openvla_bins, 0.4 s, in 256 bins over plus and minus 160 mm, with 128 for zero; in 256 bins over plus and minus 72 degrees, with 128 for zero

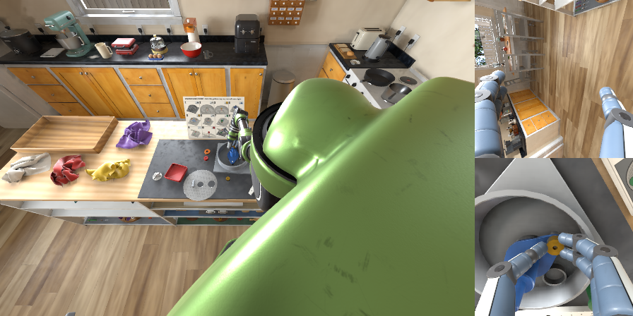R -27 -77 1080, 0 56 83, 60 -66 45, 14, tips 0 -17 145, 12 14 146, -12 15 146. L -544 516 442, -82 25 52, 56 51 65, 126, tips 0 75 145, 12 -74 147, -12 -74 147. Base. Head -54 56. Camera 922, 0 -56 -83

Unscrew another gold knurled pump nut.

128 128 128 128 136 141 28 128 115 133 128 138 132 128 138 132 128 128 128 128 128 128 255 128 128 128 128 128 128 128 128 128 128 128 128 128 128
